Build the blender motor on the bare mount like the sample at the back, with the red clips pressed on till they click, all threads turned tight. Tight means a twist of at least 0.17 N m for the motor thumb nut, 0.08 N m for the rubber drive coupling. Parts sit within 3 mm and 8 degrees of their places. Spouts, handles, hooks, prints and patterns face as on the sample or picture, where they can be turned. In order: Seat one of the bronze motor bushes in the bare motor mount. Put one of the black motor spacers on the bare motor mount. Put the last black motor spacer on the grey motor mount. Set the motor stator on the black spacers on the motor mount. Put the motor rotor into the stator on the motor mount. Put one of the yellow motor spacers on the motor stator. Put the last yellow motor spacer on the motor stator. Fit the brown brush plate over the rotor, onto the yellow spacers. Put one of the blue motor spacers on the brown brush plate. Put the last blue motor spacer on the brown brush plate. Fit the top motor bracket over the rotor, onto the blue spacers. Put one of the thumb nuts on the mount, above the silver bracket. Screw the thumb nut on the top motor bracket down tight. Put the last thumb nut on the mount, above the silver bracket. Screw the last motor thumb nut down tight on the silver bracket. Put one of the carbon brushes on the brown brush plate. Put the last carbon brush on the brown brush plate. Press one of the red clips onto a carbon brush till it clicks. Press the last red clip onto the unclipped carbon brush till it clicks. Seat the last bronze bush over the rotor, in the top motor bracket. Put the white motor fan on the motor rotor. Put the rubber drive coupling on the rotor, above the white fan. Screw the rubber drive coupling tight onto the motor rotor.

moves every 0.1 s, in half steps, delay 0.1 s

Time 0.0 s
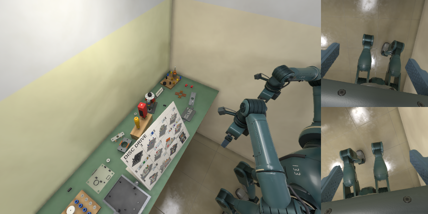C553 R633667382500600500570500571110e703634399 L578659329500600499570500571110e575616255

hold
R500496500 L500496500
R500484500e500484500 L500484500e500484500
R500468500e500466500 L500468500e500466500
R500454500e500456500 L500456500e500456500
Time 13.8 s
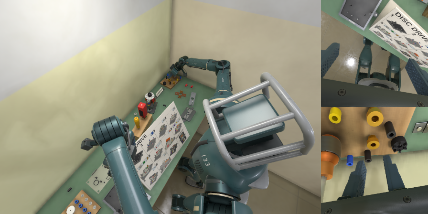C553 R517720501454586521459500409029e594651439 L470633295501600500523500597110e506591230

R498512499
R499526497501500498500
R499536497
R499534497
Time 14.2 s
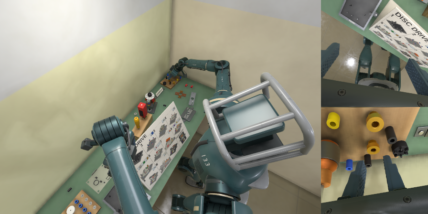C553 R516725500455587521459501409029e592652440 L470633295501600500523500597110e506591230

R500528500
R500514500
hold
hold
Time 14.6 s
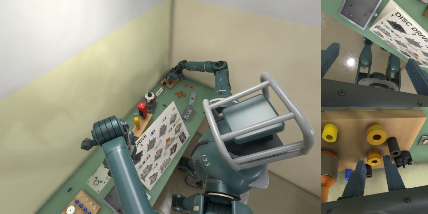C553 R516729500455587521459501409029e591653440 L470633295501600500523500597110e506591230

hold
R500500500500500500471
hold
hold
hold
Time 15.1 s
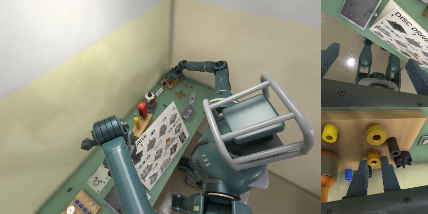C553 R516729500455587521459501409019e591653440 L470633295501600500523500597110e506591230

R500498500
R500488500
R498474499500498500500
R497460489500490500500
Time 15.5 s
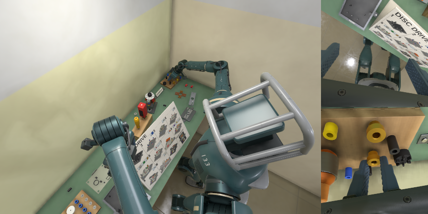C553 R516726500455587521459501409019e592652440 L470633295501600500523500597110e506591230

R495454474500480500500
R491468448500460500500e522498494 Le502500501
R487486427500444500500
R484498414499434502500
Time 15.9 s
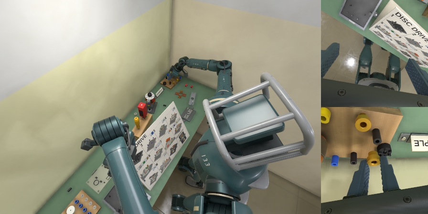C553 R514719490451587508486501401019e596651439 L470633295501600500523500597110e506591230

R487504409498430499500
R492504407498428499500
R498504406500426500500
R505504408500428500500
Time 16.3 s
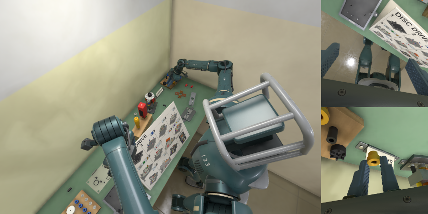C553 R512720470454587481539501408019e597651439 L470633295501600500523500597110e506591230

R512504409500428500500
R518506411500428500500
R526506413500428500500
R536504419498428499500
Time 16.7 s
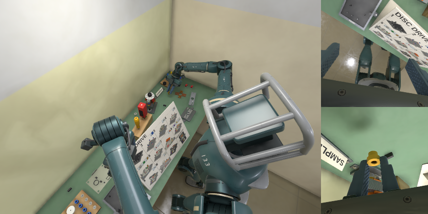C553 R516721450470587461581501441019e596651439 L470633295501600500523500597110e506591230

R546504422498428499500
R551504426500428500500
R556504429500428500500
R560504433500428500500e510502499
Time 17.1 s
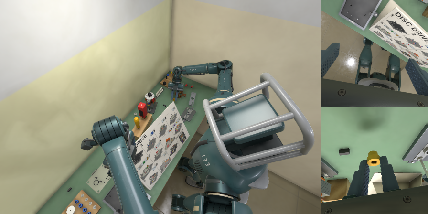C553 R527722433496587451600501492019e597651438 L470633295501600500523500597110e506591230

R563504440500430500500e510502499
R567504445498430499500e511500497
R570506448498430499500e511496497
R567508454501434498500e511498497
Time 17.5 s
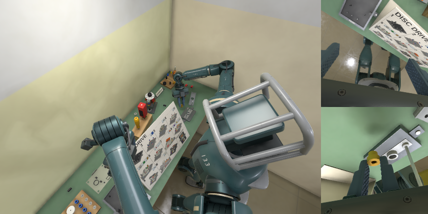C553 R541723421522587455589501545019e600651438 L470633295501600500523500597110e506591230

R558508460501442498500
R540510472500460500500
R523512485500478500500
R508508495500490500500
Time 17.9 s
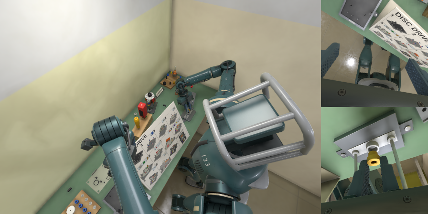C553 R550725414535587465571500571019e601650437 L470633295501600500523500597110e506591230

R501502498
hold
hold
R500502500
R499506497
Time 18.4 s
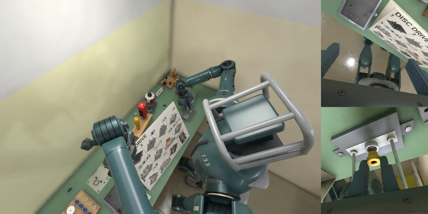C553 R550726414535587466570500572019e601650437 L470633295501600500523500597110e506591230

R499510497
R500512500
R500510500
R500508500
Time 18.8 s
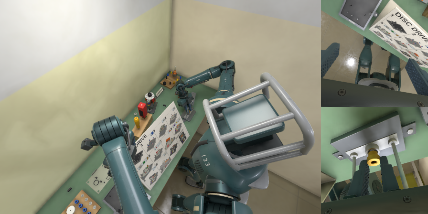C553 R550728414535587466570500572019e600650438 L470633295501600500523500597110e506591230

R500506500
R500506500
hold
hold
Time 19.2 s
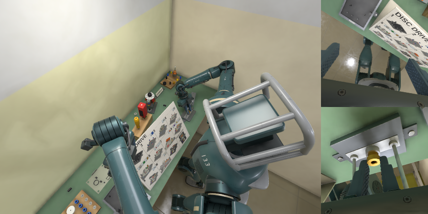C553 R550729414536587465570500572019e599651438 L470633295501600500523500597110e506591230

R500504500500500500510
R500504500500500500508
hold
hold
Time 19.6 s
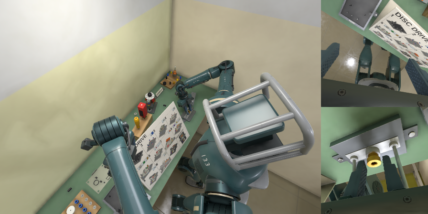C553 R550729414536587465570500572027e599651438 L470633295501600500523500597110e506591230

hold
R500494500
R501488498
R502486497
R501488498
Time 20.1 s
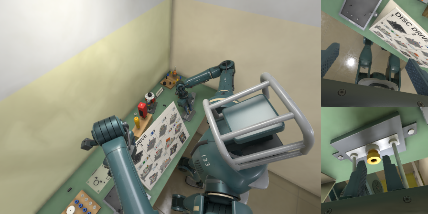C553 R551727413536587466570500572027e600650437 L470633295501600500523500597110e506591230

R500492500
hold
hold
hold
R500500500500502500484
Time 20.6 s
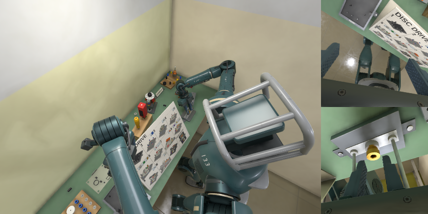C553 R551726413536587465570500572027e600650437 L470633295501600500523500597110e506591230

hold
R500500500500500500500
hold
R500502500
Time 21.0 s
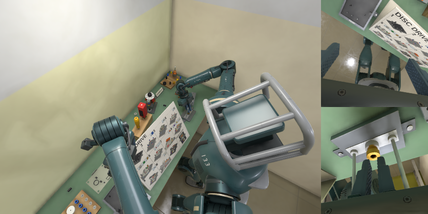C553 R551726413535587465570500571011e601650437 L470633295501600500523500597110e506591230

R500504500
R500508500
R500512500
R502516501
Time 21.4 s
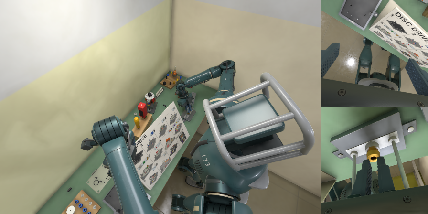C553 R551727413535587465570500571011e600650437 L470633295501600500523500597110e506591230

R502524501
R502528501
R499528502
R501530503
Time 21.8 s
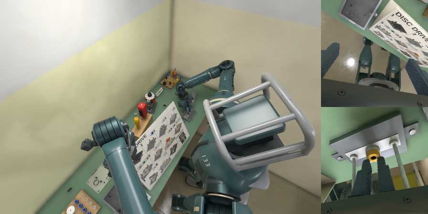C553 R551729413536586465570500571011e599650438 L471633294500600500523500597110e506591230

R501534503
hold
hold
R501528503
R501520503
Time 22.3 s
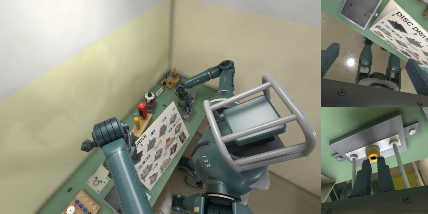C553 R551729413537586465570499571011e599651438 L471633294501600500523500597110e506591230

R501506503
R501492503
R499484502
R500482500
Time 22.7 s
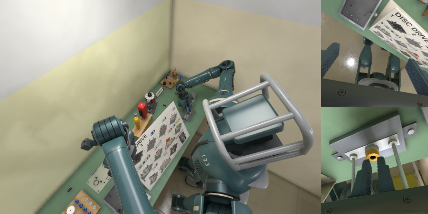C553 R551727413536587465570500571011e600650437 L470633295501600500523500597110e506591230

R500490500
hold
hold
hold
R497492501500502500510
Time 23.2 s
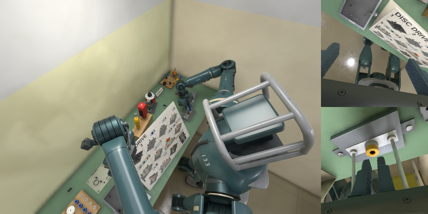C553 R551726413535587465570500571011e601650437 L470633295501600500523500597110e506591230

R492482505500508500500
R479478516500526500500
R460480528500542500500
R445488537500558500500
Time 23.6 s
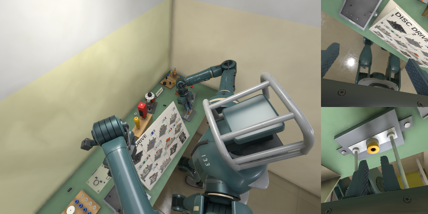C553 R548722416530587461579500561021e601649437 L470633295501600500523500597110e506591230

R434496545500568500500
R432500548500572500500
R433500551500572500500
R437500556500572500500
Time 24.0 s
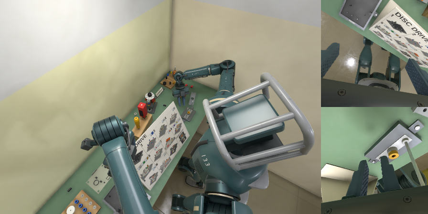C553 R534721426507587451599500514021e599650438 L470633295501600500523500597110e506591230

R439502559499572502500e501508503
R445502563501572503500
R447500566502572501500
R451500571500574500500
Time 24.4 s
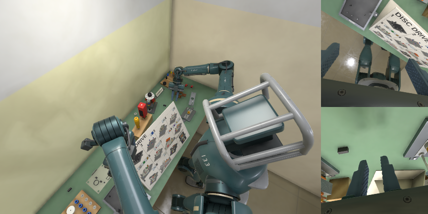C553 R521721439480587454592500461021e598651438 L470633295501600500523500597110e506591231

R453500572500574500500
R460500576500572500500
R469500579500572500500
R477500582502572501500
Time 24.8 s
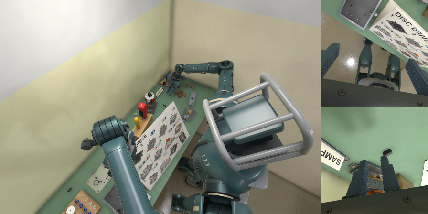C553 R512721456459587471557500418021e598651438 L470633295501600500523500597110e506591231

R482498585502572501500
R486498587500574500500
R489502586500574500500
R495500588500572500500
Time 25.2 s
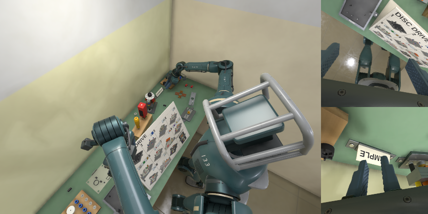C553 R508721474450587497506500400021e596651439 L470633295501600500523500597110e506591231

R502500587500572500500
R507500587500574500500
R510502585500574500500
R514500583500572500500
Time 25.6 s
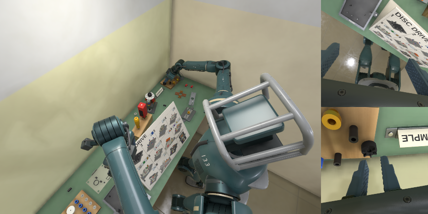C553 R509721494456587524453500412021e592653440 L470633295501600500523500597110e506591230

R514500575500566500500
R509502556500548500500
R506502534501530498500
R504500516501516498500
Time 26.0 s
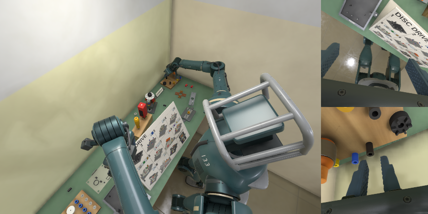C553 R511721508469587539421500439021e585655441 L470633295501600500523500597110e506591230

hold
hold
hold
R498506499
R497512498
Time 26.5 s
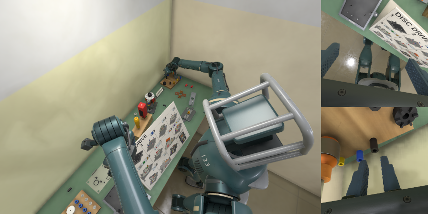C553 R512721509472587541418501442021e584656441 L470633295501600500523500597110e506591230

R497526498
R497536498
R499534497
R501524498
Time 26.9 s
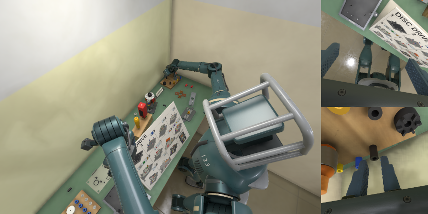C553 R511727508472587541418501442021e583657441 L470633295501600500523500597110e506591230

R500512500
hold
R500500500
hold
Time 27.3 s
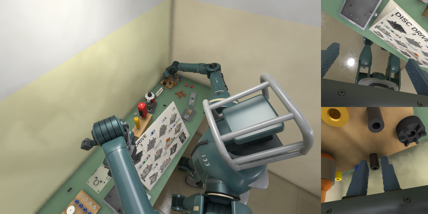C553 R511729508472587541418501442021e582658441 L470633295501600500523500597110e506591230

R500500500500500500479
R500500500
hold
hold
R500498500
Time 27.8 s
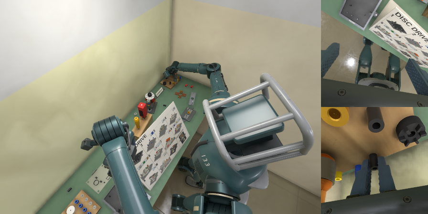C553 R511729508472587541418501442012e582658441 L470633295501600500523500597110e506591230

R500488500
R501476498500498500500
R506460490500492500500
R514448473500482500500
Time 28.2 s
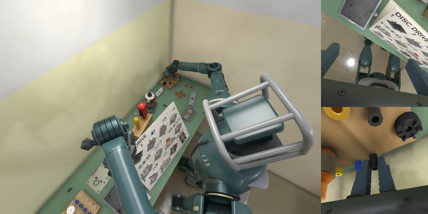C553 R512724507471587541420501440012e585656441 L470633295501600500523500597110e506591230

R525450445499464502500
R540462421500448500500
R547472405500438500500
R552476396498432499500e589466464
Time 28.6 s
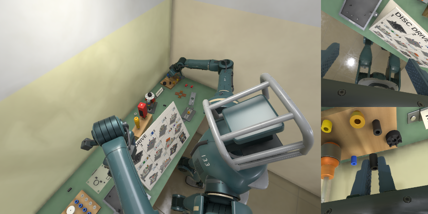C553 R519715492459586529445501416012e602647437 L470633295501600500523500597110e506591231

R554478393498428499500
R554478393497428501500
R555478391497430501500
R557478392498430499500
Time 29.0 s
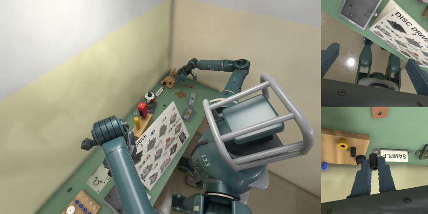C553 R531710469450587504494501400012e619642427 L470633295501600500523500597110e506591231

R558478393500428500500e555504458
R558476393500428500500e550506458
R560476391498430499500e545506459
R560478394498430499500e538506462
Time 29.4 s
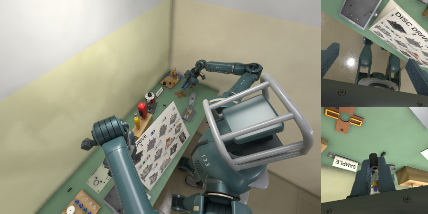C553 R543705445455587479545501411012e630643418 L470633295501600500523500597110e506591231

R560478398498432499500
R557480408498438499500
R542484432498454499500
R526490460498470499500
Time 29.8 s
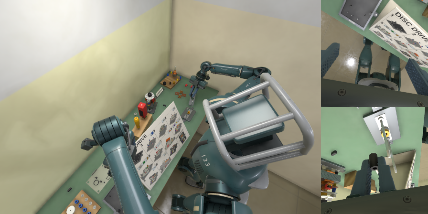C553 R554701426469587462579501438012e636643410 L470633295501600500523500597110e506591231

R511496481
R504500493498496499500
hold
hold
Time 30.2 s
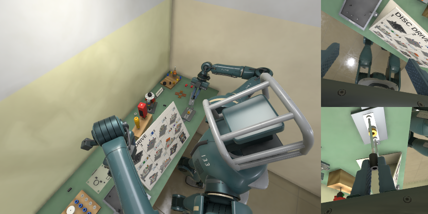C553 R556700423472587459582500443012e636642410 L470633295501600500523500597110e506591230

R497500498
R494502494
R493502489
R494504487
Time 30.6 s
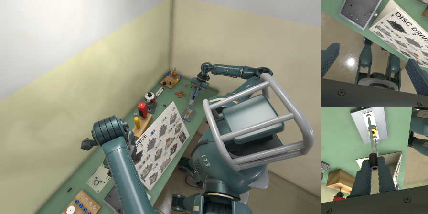C553 R555701422472587459582500443012e636642410 L470633295501600500523500597110e506591230

R495506492
R498506496
R498508499
R500512500
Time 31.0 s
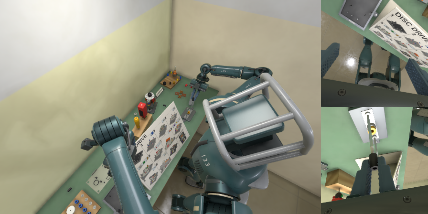C553 R554702421472587459582500443012e636642411 L470633295501600500523500597110e506591230

R500520500
R500528500
R500540500
R500552500e494512510
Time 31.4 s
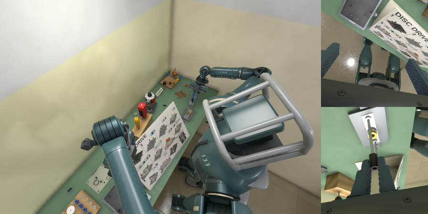C553 R554708421472587459582500443012e635643412 L470633295501600500523500597110e506591230

R500558500e497514510
R500558500
R500558500
R500556500
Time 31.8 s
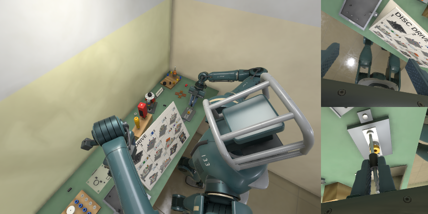C553 R554721421472587459583500443012e633645415 L470633295501600500523500597110e506591230

R500548500
R500538500
R500524500
R500512500
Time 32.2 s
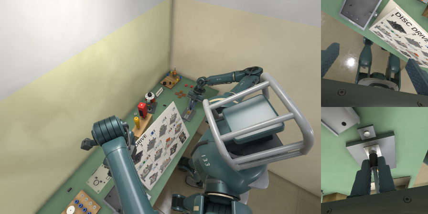C553 R554730421472587459583500444012e630646418 L470633295501600500523500597110e506591230

hold
hold
R500500500500500500510
R500500500500500500508
hold
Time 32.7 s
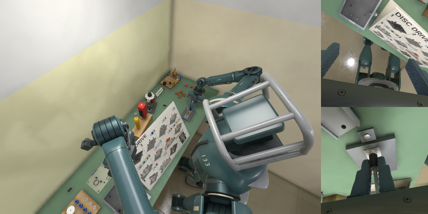C553 R554730421472587459583500444018e630647418 L470633295501600500523500597110e506591230

hold
R500498500
R500482500
R500460500e514500485
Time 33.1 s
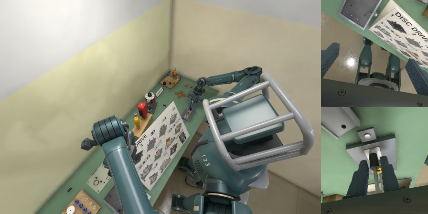C553 R554729421472587459583500443020e631646417 L470633295501600500523500597110e506591230

R500426500
R498398503
R492396518500506500500
R478410541500514500500
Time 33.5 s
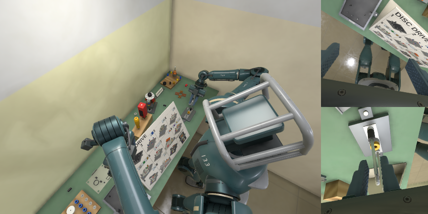C553 R553709423471587460581500442020e635643413 L470633295501600500523500597110e506591231

R460446572499526502500e478506526
R436470609501538505500
R438510612500540500500
R437530614500542500500
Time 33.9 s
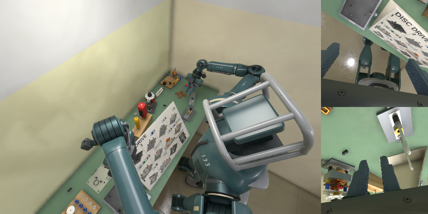C553 R543703442462587467566500424020e627644421 L470633295501600500523500597110e506591230

R437540614500542500500
R438544617500542500500
R440546618502542501500
R441546616503542499500
